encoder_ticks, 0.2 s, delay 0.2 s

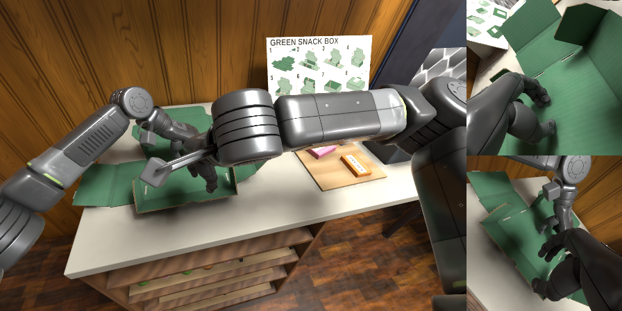R joints 110 33 -84 127 66 -86 75, 433 -43 120, 5 -3 -100, 94 33 3, 36, tips 15 21 124, 24 73 125, 7 72 125, -10 41 66, -21 39 60. L joints 83 12 -62 62 87 -74 -40, 600 -19 16, 1 1 -100, -13 99 1, 28, tips 15 -27 123, 24 -70 124, 6 -69 124, -10 -41 65, -21 -40 59. Torso joints 180. Base. Head -14 34. Camera 160 -23 446, 69 -20 -69, -24 -97 4
3302,2428,1094,3495,2801,1071,2896,36,15,21,124,24,73,125,7,72,125,-10,41,66,-21,39,60,2997,2187,1346,2757,3035,1201,1595,28,15,-27,123,24,-70,124,6,-69,124,-10,-41,65,-21,-40,59,180,0,0,2048,1885,2440

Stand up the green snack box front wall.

3341,2254,1018,3478,2760,892,3180,36,15,22,124,24,73,125,6,72,125,-10,41,66,-21,39,60,2989,2188,1337,2755,3027,1201,1592,33,16,-23,124,24,-70,125,7,-71,125,-10,-41,65,-21,-40,58,178,0,0,2048,1886,2440
